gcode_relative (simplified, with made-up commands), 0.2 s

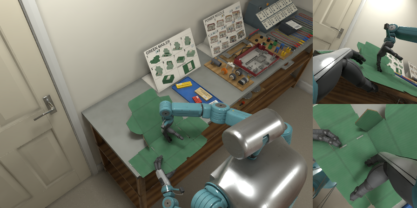R 485 -12 58, -73 -21 -65, 63 17 -76, 96, tips 15 -12 123, 21 104 125, 4 105 126. L 421 102 10, 45 -88 -17, -85 -36 -39, 85, tips 15 4 125, 21 -96 125, 4 -96 125. Base. Camera -58 605 1336, 49 -42 -76, -66 -76 0

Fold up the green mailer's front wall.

T1 G91 G1 X-2.2 Y-0.7 Z-0.2
T1 M100 (middle) 0.0 1.0 -0.4
T2 G91 G1 X6.8 Y-1.6 Z23.4 A-1.3 B5.0 C3.2 S85.1
